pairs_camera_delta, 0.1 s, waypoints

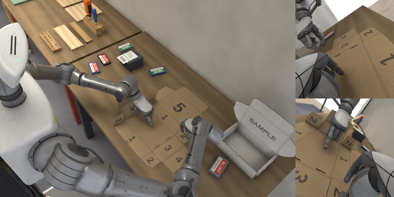R 190 184 1310, -10 54 84, -48 -76 43, 11, tips 17 31 122, 18 70 124, 7 47 80, -11 43 72. L -21 117 1397, -1 65 76, -80 -46 38, 65, tips 10 4 134, 16 -107 136, 7 -47 80, -11 -44 71. Base. Camera 1176, 3 -64 -77

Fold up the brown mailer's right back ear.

R: position x=+18 y=+5 z=+5 rotation rx=-1.2 ry=+1.4 rz=+0.3 grip=+1 thumb thumb_x=+0 thumb_y=+0 thumb_z=+0 index index_x=+0 index_y=+0 index_z=+0 middle middle_x=+0 middle_y=+0 middle_z=+1 ring ring_x=+0 ring_y=+0 ring_z=+1 | L: position x=+0 y=+9 z=+11 rotation rx=+0.1 ry=+0.0 rz=-0.1 grip=-1 thumb thumb_x=+0 thumb_y=+0 thumb_z=+0 index index_x=+0 index_y=+0 index_z=+0 middle middle_x=+0 middle_y=+0 middle_z=+0 ring ring_x=+0 ring_y=+0 ring_z=+0 | base forward=+0 left=+0 turn_left=+0.0
